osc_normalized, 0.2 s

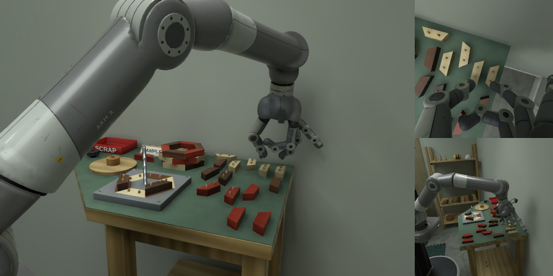R 774 -63 76, 21 14 -97, 54 -84 -1, 30, tips 0 -31 176, 30 126 155, 0 23 178, -30 -25 119. Camera -18 -446 336, 76 60 -25, 62 -78 1

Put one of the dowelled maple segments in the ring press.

[0.062, -0.098, -0.082, 0.003, -0.003, -0.252, 0.60, 0.000, 0.000, 0.000, 0.000, 0.000, 0.000, 0.000, 0.000, 0.000, 0.000, 0.000, 0.000]
